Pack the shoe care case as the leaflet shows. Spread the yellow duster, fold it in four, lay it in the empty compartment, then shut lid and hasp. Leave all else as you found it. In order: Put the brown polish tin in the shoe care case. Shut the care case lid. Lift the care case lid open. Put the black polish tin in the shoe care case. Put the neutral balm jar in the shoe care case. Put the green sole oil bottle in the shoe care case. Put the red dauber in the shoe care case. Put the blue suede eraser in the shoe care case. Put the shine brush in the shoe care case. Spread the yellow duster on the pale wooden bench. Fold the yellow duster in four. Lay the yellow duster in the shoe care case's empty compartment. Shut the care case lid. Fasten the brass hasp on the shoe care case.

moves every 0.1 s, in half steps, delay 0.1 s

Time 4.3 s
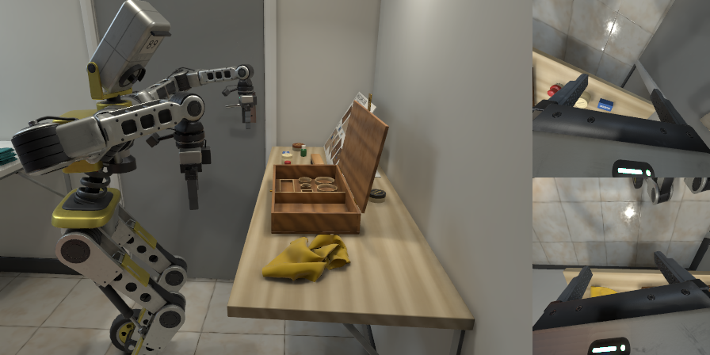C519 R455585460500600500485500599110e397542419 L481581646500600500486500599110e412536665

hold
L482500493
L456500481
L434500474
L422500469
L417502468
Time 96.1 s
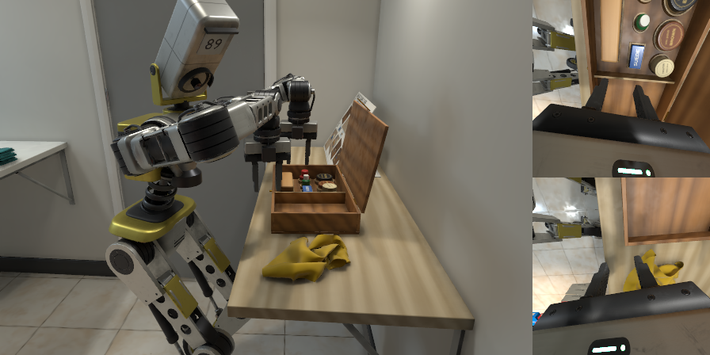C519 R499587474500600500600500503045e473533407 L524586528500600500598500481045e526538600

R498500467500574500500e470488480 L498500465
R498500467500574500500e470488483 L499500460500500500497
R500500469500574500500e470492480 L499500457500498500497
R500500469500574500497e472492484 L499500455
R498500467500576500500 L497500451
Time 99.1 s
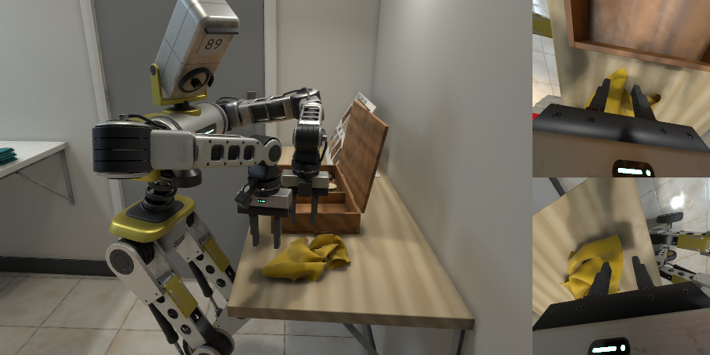C519 R497604436502600499404503529038e443535390 L521604464497600500599503488038e531542535

R500502500 L500510503500486500500
R502504501 L498518506500470500500
R502508501 L498522506500466500500
R503512500 L498522506500466500500
R503520500 L498522506500466500500
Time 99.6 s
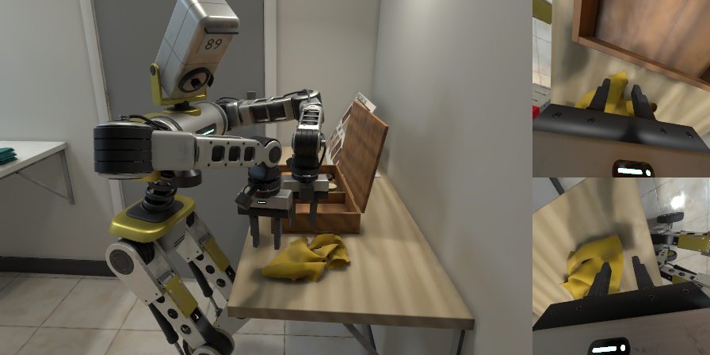C519 R498605436502600499404503528038e444535390 L520608465497600500600503509038e531543535

R503526500500498500500 L498522506500466500500
R503530500e509504502 L499522504500466500500e502500504
R504534501e512504502 L499522504500468500500
R504538501 L499526504500480500500
R503538500500498500500 L500532503500490500500
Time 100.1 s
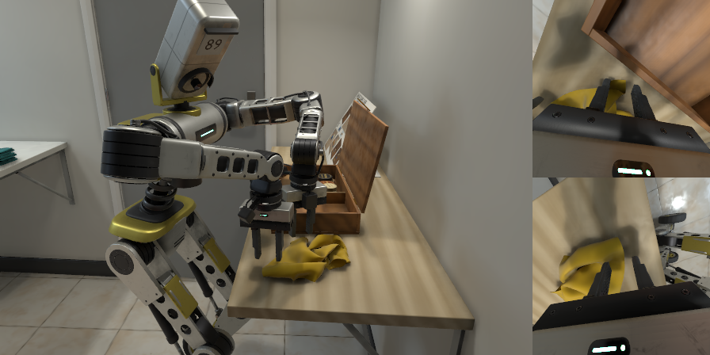C519 R499614437502600499404503528038e446537390 L520614466497600499592503539038e532545536

R501528498 L499526502
R500516500501500498491 L498516499500500500490
R504508498 L496508499
R510502498500500497490 L494504498499500502490
R511502499 L491504495
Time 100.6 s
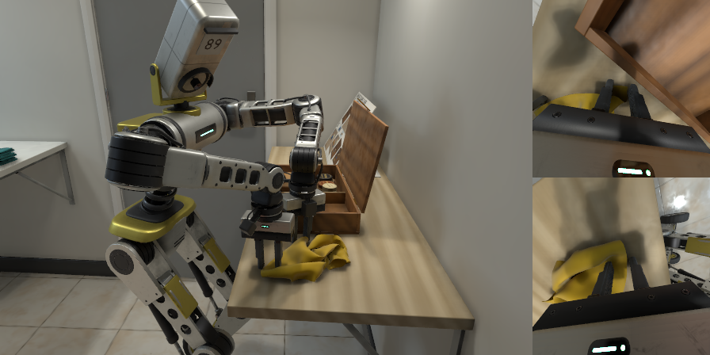C519 R499619436503600499404503527029e448540390 L520619466497600499591503541028e532547536

R510502498498500499491 L488504495499500502491
R511502496 L488504495
R511502496500500500495 L490504497502500501495
R511502496501500498495 L490504497
R510502498 L490504497
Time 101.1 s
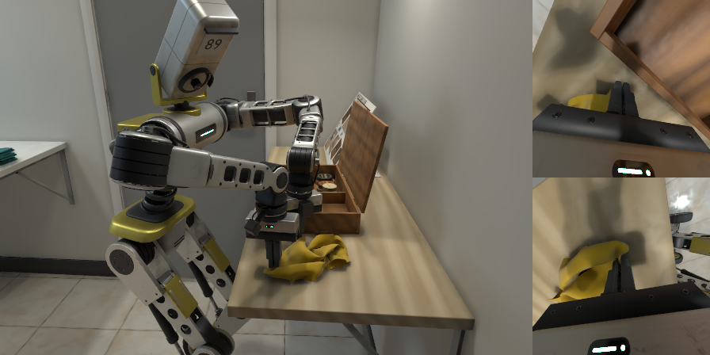C519 R502619436504600499404505527003e450540391 L517619465496600498591504542002e532548535

R506500499500500500500 L494502498
R501498498 L498500499
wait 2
L500500500
hold
R501494498 L500494500500502497500
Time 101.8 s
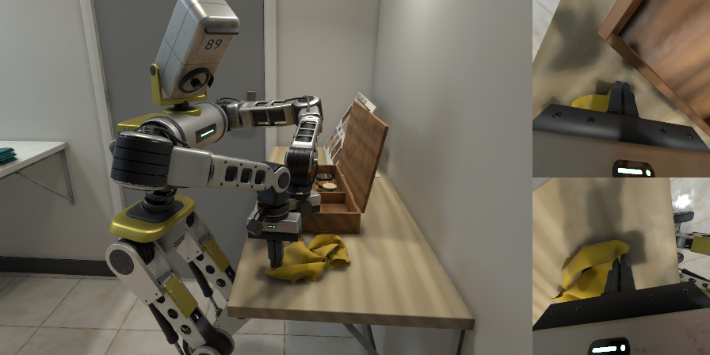C519 R503619435505600499404505527003e450540391 L516619465496600498591504542002e531548534

R505462494499498492500 L505464497500508490500
R510428488497496482500 L509428492502516481500
R517410480495494478500e453472495 L516408487505520475500e478434482
R526406472497494479500e456472497 L524404484506520474500e474432481
R536406462495494481500 L534406481505518475500e473442483
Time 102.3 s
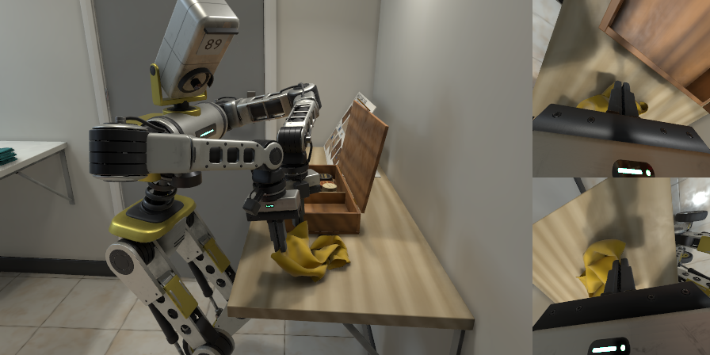C519 R506603432518598497404518523003e442536390 L519602462511599500595490530002e529538533

R546410457496494483500 L538412477503516477500e474454484
R551414454496494483500 L542414475504516480500e473460483
R554416454497496482500 L544414474504516480500e471462481
R554416454497496482500 L546414473502516478500e471464481
R554416454497496482500 L547416471502516478500e470468480
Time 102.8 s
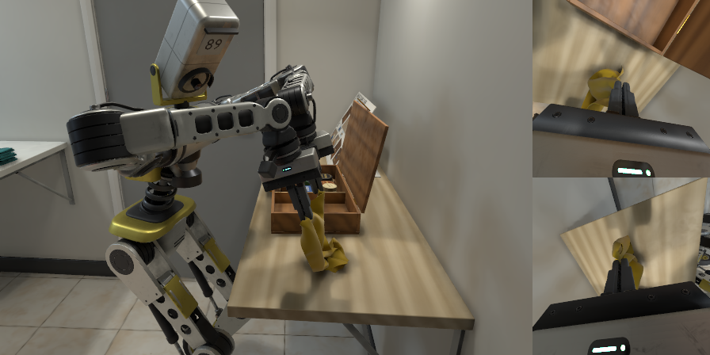C519 R519578420534594495408535518003e436531390 L530578456531595500594470514002e521525528

R558420455497496482500 L550420474502516478500
R564424457496494483500 L554426475504514480500
R566434461496496483500 L556434476502512481500
R565444465497496485500 L552442478502512481500
R566450467497496485500 L553450479502514481500
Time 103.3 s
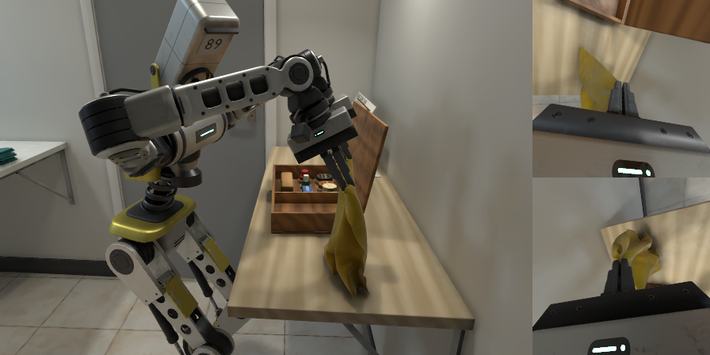C519 R536558408549587494414549513003e441527392 L544557449547588497588453501002e514519522

R568454468496498486500 L557454482501512483500
R565460471497498487500 L554458482501510486500
R556466476498498490500 L544464484502510488500
R533480486498498493500 L526480490501506493500
hold
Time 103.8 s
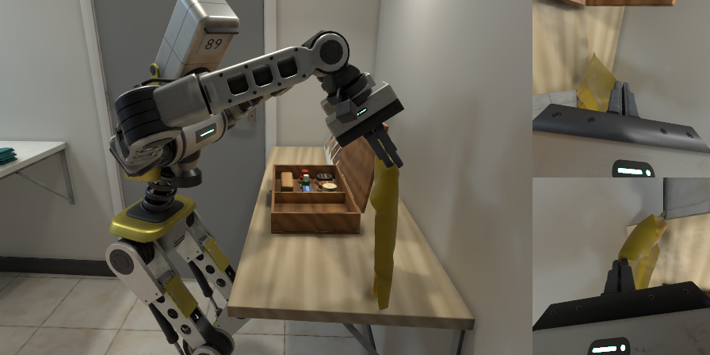C519 R552547400557582494419557509003e452524397 L556547444557582494582443491002e508520515

L500500500500500497500
hold
L500500500
hold
hold
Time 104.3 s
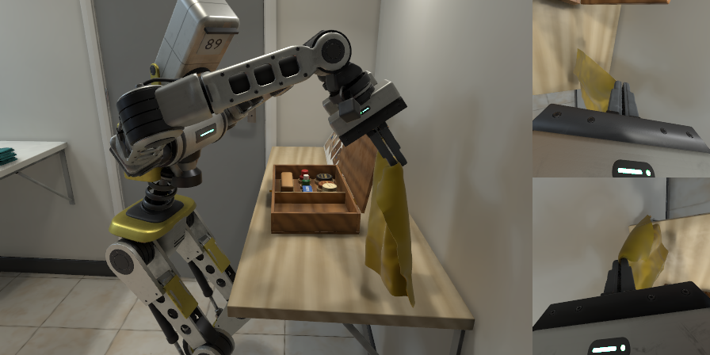C519 R553546400558581494419559509003e453524398 L558546444559581493580441491002e508520515

hold
R485528503501500506500 L483528502501500508500
R469556503501500514500e480510486 L469558503501500514500e520504517
R459570502502500517500e476512485 L461568504503500515500e523506519
R454568506501500514500 L454568506502500517500e523510516
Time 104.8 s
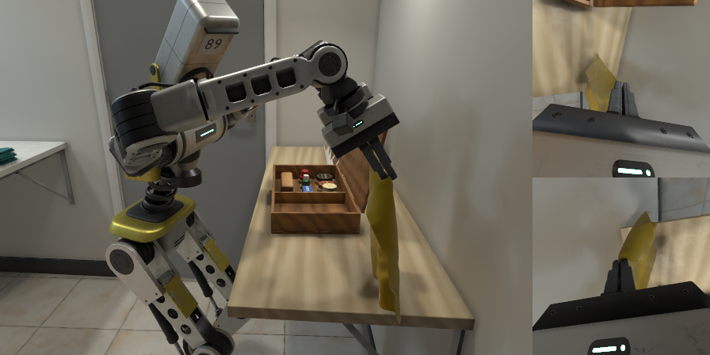C519 R549554400553585494416553509003e451525396 L553554444553584494584446491002e510521517

R445572507501500514500 L445572507502500517500e523514516
R438574506503500515500 L442576507503500515500e521516512
R434576508503500515500 L440576507501500514500
R431574508502500517500 L435576506501500514500
R432574506502500517500 L435574506502500517500
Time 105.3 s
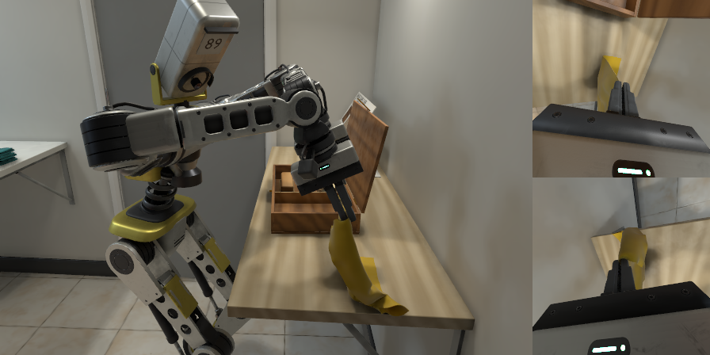C519 R532574402541591495409541510003e441531390 L538574446541591495590459490002e516525521

R432574506503500515500 L435572506502500517500
R428574508501500514500 L434572508503500515500e508526496
R426574508501500514500 L431574508503500515500e505524494
R423572509503500515500 L428574508501500514500
R423574509502500517500 L427574507501500514500
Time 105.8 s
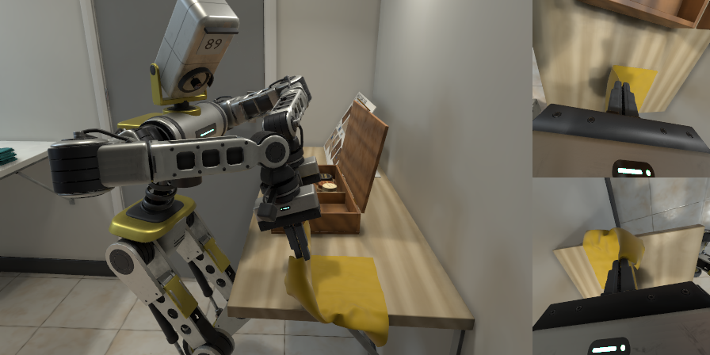C519 R512595404528596497405528511003e429540386 L519595448528596497595472489002e519532520

R420574509500500516500 L427574507501500514500
R423572509501500514500 L428572508501500514500
R431562508503500513500 L437562507501500514500
R445550507502500510511 L449548505501500511500e495522488
R466530503501500508500 L469528503
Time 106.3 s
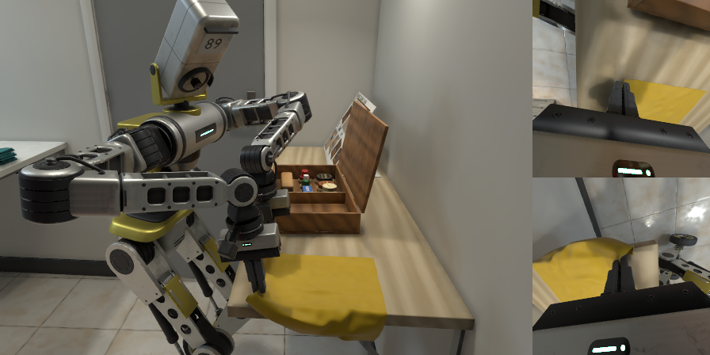C519 R492613407516599498402516511003e416549385 L500613450515599498598485489002e519542516

R483510502499500507507 L485508503
R486504501501500508500 L493500502
R482504503502500510500 L494500501
R480504502501500511500 L493500499
R480498502501500511510 L492500501
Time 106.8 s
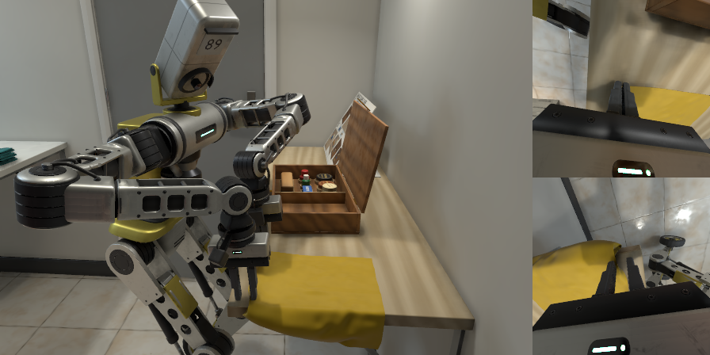C519 R486617408508600499401508511020e414551386 L496616451514599498598486489002e518543515

R486478501
R494458501500500503500
R523452498500500503500
R556454495501500506503e564458498
R580466501e593448504
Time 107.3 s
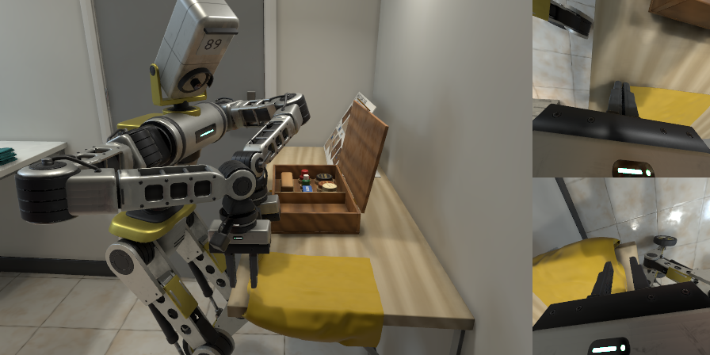C519 R487608407502600500401502511033e416550385 L495616451514599498598486489002e518543515

R595480508500500503504
R599494515
R601504519
R599510525
R595514532
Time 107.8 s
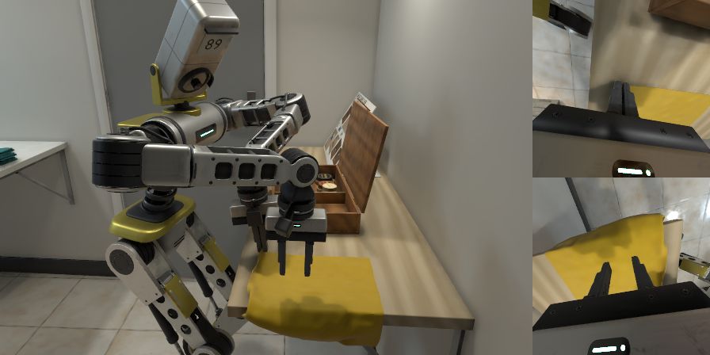C519 R514605411500600500401500511037e443539389 L496616451514599498598486489002e518543515

R593520538
R588526541
R563540534
R538550523
R518548510
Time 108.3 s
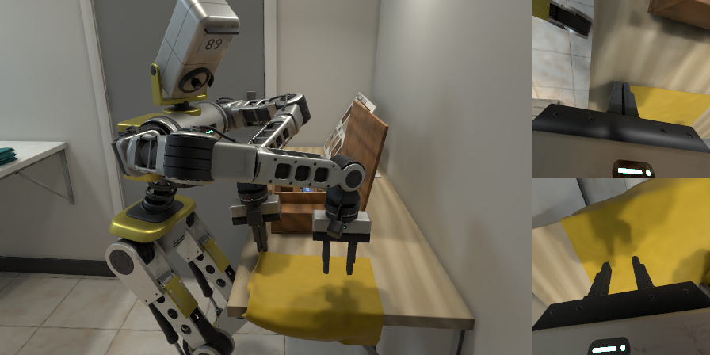C519 R534611420500600500401499511037e467541399 L496616451514599498598486489002e518543515

R507534504
R500518500
hold
hold
hold
R501502524e511494509 L500500526
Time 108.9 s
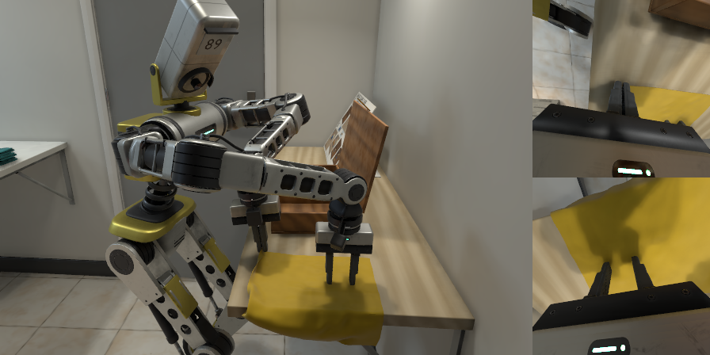C519 R537619421500600500401500511037e470545401 L496616451514599498598486489002e518543515

R503502549e517488517 L502500551
R504502561 L503502562
R504502561 L503502562
R504502558 L501502558
R502502551 L501502552502500501512
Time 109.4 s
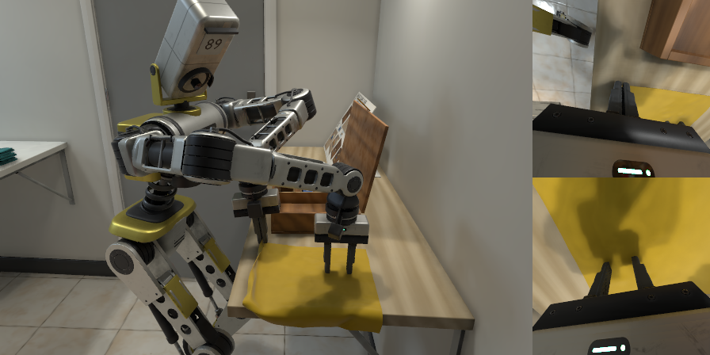C519 R537619433500600500401500511037e474543405 L496616463514599498598486489002e524541523

R501502530 L496500530502500504500
L490500510502500504518
R500498500 L480502502502500507500
R501492498 L475504502502500510500
R501478498 L473504504501500511500
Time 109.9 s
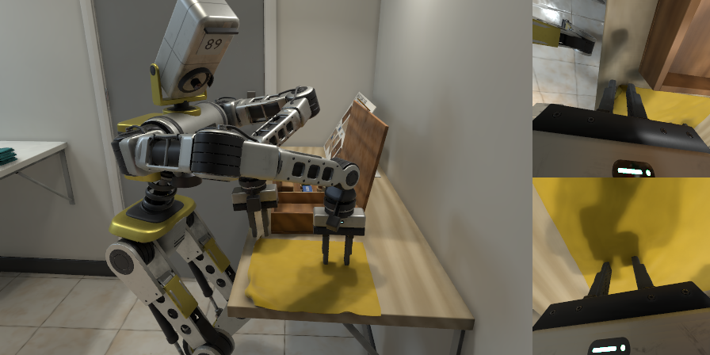C519 R538619440500600500401500511037e477543407 L494616471511599499599489489020e527541528

R501466496 L476498501501500511500
R507456482 L500472497
R514452465 L529450493500500503509e505476519
R520466438 L564454488500498503500e510480529
R523482418 L589472483500496503506e513496529
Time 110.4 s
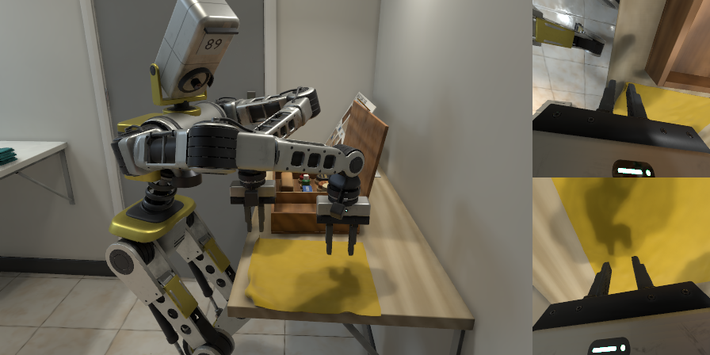C519 R539609436500600500401500511037e475539407 L493611470504600500599496489029e528540530

R526492410 L600486479500496503500e512508523
R527492408499500502500 L602492480500498503503e510514516
R526494410499500504500 L602496480500498503500e506514508
R524498414 L605496480500496503500
R521508427500500503500 L603496479
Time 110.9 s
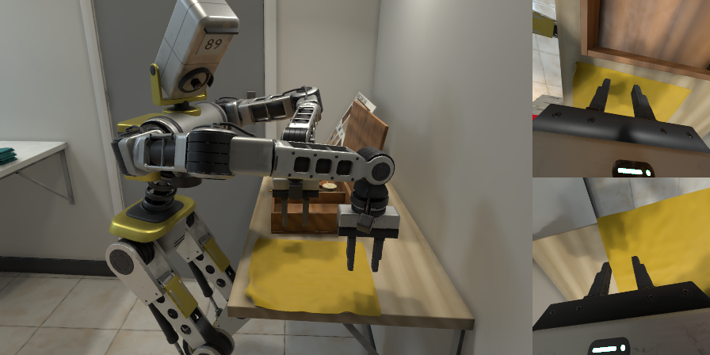C519 R546606412498600500401498511037e476542406 L519606465500600500600500492038e531541535

R518516447 L602496480499496502500
R510512472 L602496480
L599498481500498500500
L585506482500498500500
L564516485500498500500
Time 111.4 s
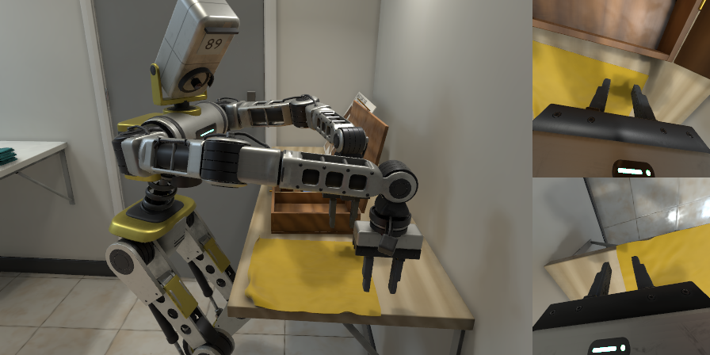C519 R550608400497600501401497511037e480547410 L547605460497600500600503495038e529547529

L533514491
L509504495
hold
hold
R502522501 L503522497
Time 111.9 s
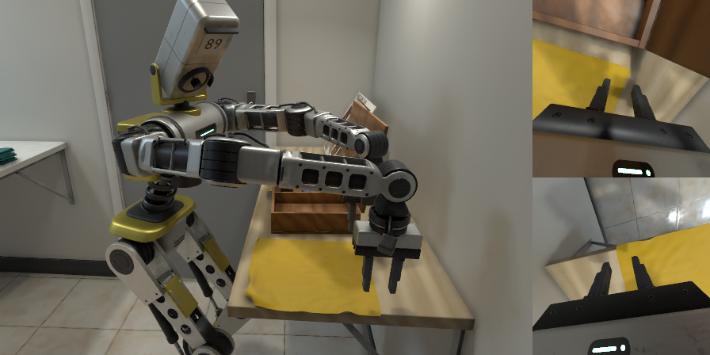C519 R550608400497600501401497511037e480547410 L556608458497600500600503496038e525551522

R502542501 L505542497
R501548498 L505548497
R501540498 L504538498
R500526500 L501526498e497508495
R499516502500500500491 L500518500500500500491
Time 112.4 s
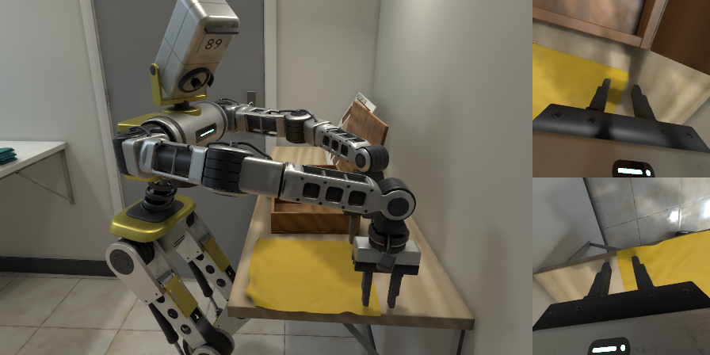C519 R550617400497600501401497511037e481551411 L557617457497600500600503496038e524556520

R494508501 L494508501
R492504501499500502491 L489502501499500502481
R490502500500500503500 L490502502500500503500
R489502501500500503491 L492502501500500503491
R489502501 L487502500
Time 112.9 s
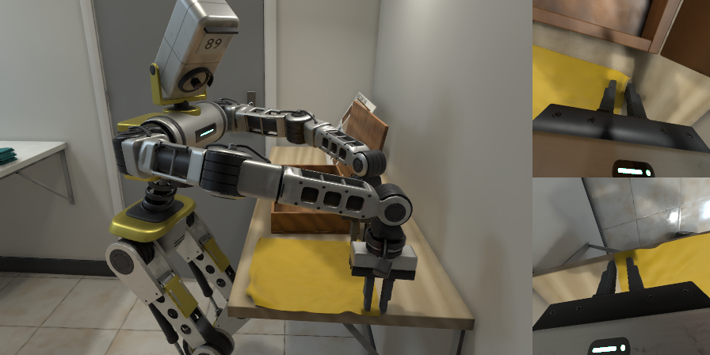C519 R549619400496600500401496511019e480552410 L556619458496600500600504496019e524556521

R489504501502500501495 L489502501500500500495
R489504501502500501495 L490502502502500501495
R492504501 L492502501
R494500501 L493500499
R496498499 L498498499
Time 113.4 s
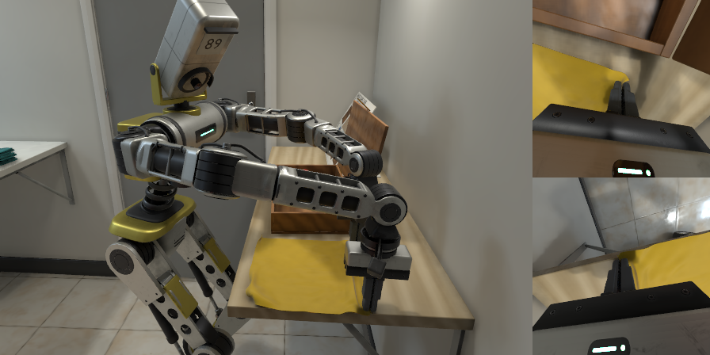C519 R546619400496600501401496511003e478551407 L553619458495600501600505496003e525556523

hold
L500498500
hold
hold
R493464502498500499500 L492464501500500497500
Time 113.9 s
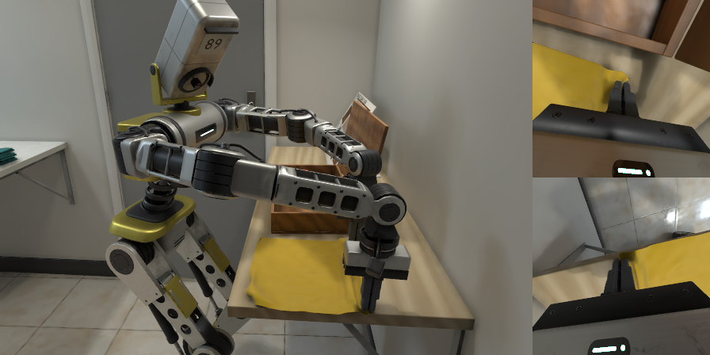C519 R545619400495600501401495511003e477550407 L552618458495600501600505496003e526556523

R482426503498500496500 L482426503498500496500
R465408505499498494500 L465408505499500494500e510438529
R449412505499498494500 L449412505499500494500e506436524
R434424505501500493500 L432424506499500494500e504442529
R418436508501500493500 L419438511499500494500e502450525
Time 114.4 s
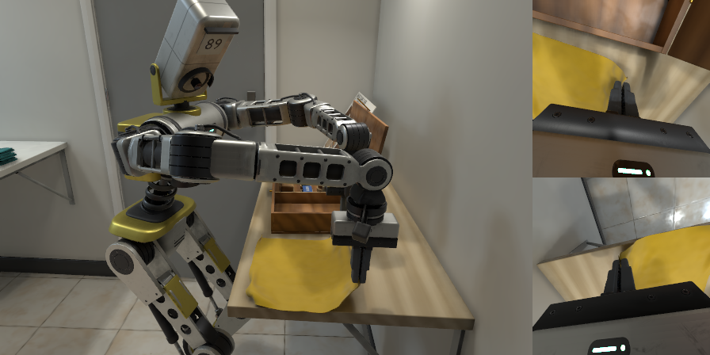C519 R538601401499600500401499511003e467540400 L545601458499600500600501496003e528544528

R407458509499500494500 L406460510499500494500e499460517
R400478511501500496500 L400478511499500494500e495466512
R399502510501500496500 L397502511501500493500e493478502
R400524511499500494500 L400524511501498493500e492488491
R409548510499500494500 L410546509499500494500e491500482
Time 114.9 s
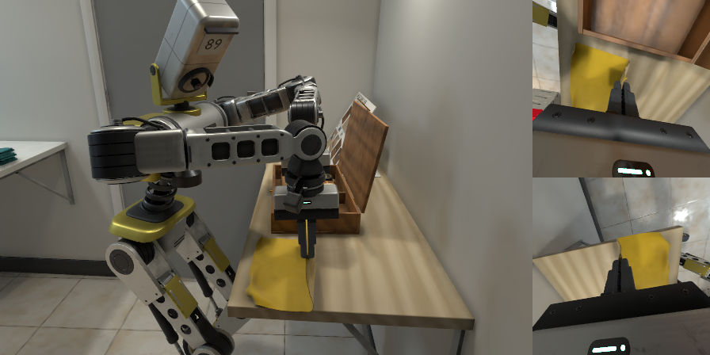C519 R513591404506600499401506511003e439537389 L520591462507600499600493496003e527533533

R421564507499500494500 L421562507501500496500e491508477
R441572506501500496500 L441572506501500496500
R461572504501500496500 L461570504498500496500
R476566504500500497500 L476566504498500496500
R485556503500500497511 L485556503500500497511
